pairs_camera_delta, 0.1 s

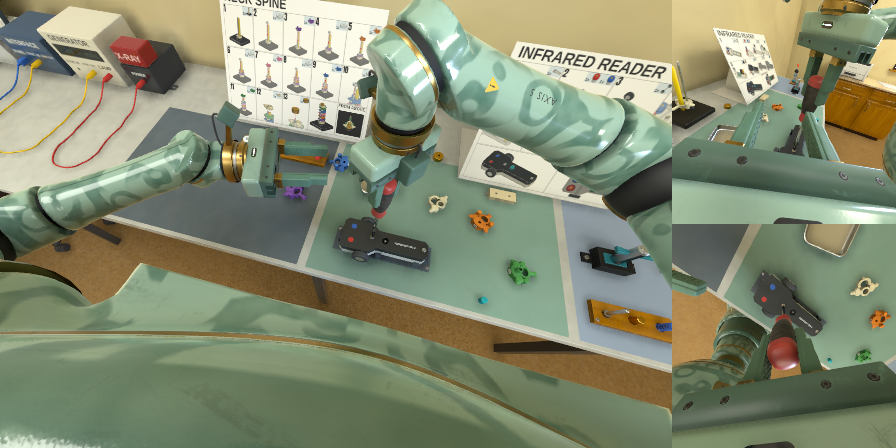R 77 -50 417, 2 46 89, 81 -53 26, 28. L -26 -101 440, 100 2 7, 1 90 -43, 50. Base. Camera 1361, 0 -45 -89

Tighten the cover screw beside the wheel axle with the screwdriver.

R: position x=-1 y=-2 z=-1 rotation rx=+1.0 ry=-2.2 rz=-3.4 grip=-28 | L: position x=+0 y=+0 z=+1 rotation rx=+0.1 ry=+0.0 rz=+0.0 | base forward=+0 left=+0 turn_left=+0.0
